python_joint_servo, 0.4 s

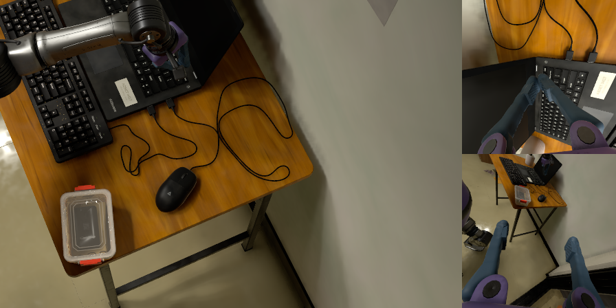R joints 50 28 -31 108 -79 78 -44, 447 -37 1024, -8 91 -42, 97 16 17, 100. L joints -22 70 45 73 -116 84 -61, 344 793 861, 28 20 -94, -45 -84 -31, 0. Torso joints 148. Camera 615 -1 2349, -6 39 -92, 94 33 8
right.servo_j([0.879, 0.482, -0.537, 1.881, -1.382, 1.363, -0.769])
right.gripper.move(0.100)
left.servo_j([-0.384, 1.226, 0.780, 1.276, -2.019, 1.463, -1.065])
left.gripper.move(0.000)
torso.move(0.148)

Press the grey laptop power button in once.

right.servo_j([0.879, 0.482, -0.537, 1.880, -1.381, 1.363, -0.770])
left.servo_j([-0.376, 1.247, 0.737, 1.248, -2.026, 1.425, -1.070])
